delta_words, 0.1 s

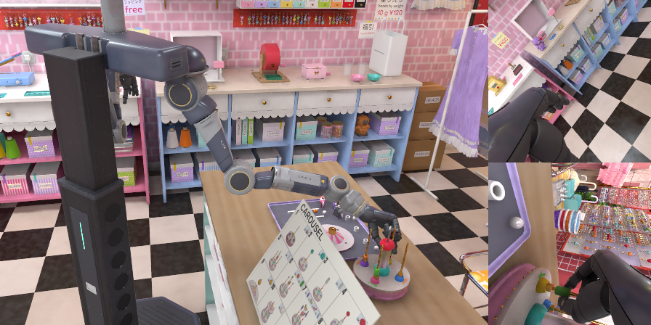R 453 772 1007, 21 57 -79, 97 -2 24, 0, tips 16 35 124, 16 55 126, 7 44 68, -10 41 61, -21 41 55. L -469 569 1752, 0 100 -1, -16 -1 -99, 96, tips 15 12 123, 21 -106 124, 4 -106 125, -13 -107 122, -28 -104 102. Base. Camera 858, 1 44 90, 100 -3 0

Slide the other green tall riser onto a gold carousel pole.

R down 6 away 1 tipaway 0t500504499i501496499m500500500r500500500l500500500 L right 0 B500500500
